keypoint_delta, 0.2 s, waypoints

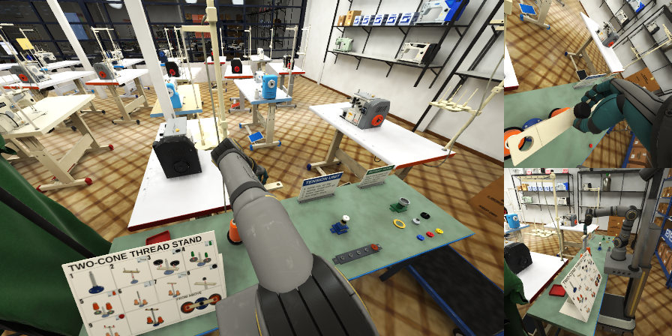R 12 419 401, 0 100 -1, 73 1 68, 32, tips 12 16 104, 21 62 106, 4 61 106. Base. Camera 774, 0 64 77, 100 0 0

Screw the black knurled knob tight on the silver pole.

R501496500547501482451500523t500499500i497502499m500502499 B501500500
